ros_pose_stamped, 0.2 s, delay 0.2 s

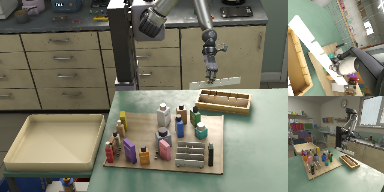R 349 -427 169, -17 -13 -98, 20 -98 9, 0, tips 13 34 104, 21 42 106, 5 43 105, -8 36 47. Base. Camera 268 -1876 1102, -13 81 -57, 99 10 -8
pose: {position: {x: 0.3495, y: -0.4268, z: 0.1685}, orientation: {x: 0.990, y: 0.095, z: -0.092, w: 0.055}}
gripper: {position: 0.0000}
thumb: {thumb_x: 0.0128, thumb_y: 0.0339, thumb_z: 0.1037}
index: {index_x: 0.0207, index_y: 0.0424, index_z: 0.1057}
middle: {middle_x: 0.0054, middle_y: 0.0434, middle_z: 0.1049}
ring: {ring_x: -0.0082, ring_y: 0.0356, ring_z: 0.0472}
base: {forward: 0.0000, left: 0.0000, turn_left: 0.000}

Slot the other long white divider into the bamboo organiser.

pose: {position: {x: 0.3896, y: -0.3970, z: 0.1204}, orientation: {x: 0.989, y: -0.103, z: -0.105, w: 0.034}}
thumb: {thumb_x: 0.0181, thumb_y: 0.0668, thumb_z: 0.0831}
index: {index_x: 0.0138, index_y: 0.0229, index_z: 0.0951}
middle: {middle_x: 0.0034, middle_y: 0.0267, middle_z: 0.0937}
ring: {ring_x: -0.0082, ring_y: 0.0356, ring_z: 0.0471}
base: {forward: 0.0002, left: 0.0002, turn_left: 0.000}
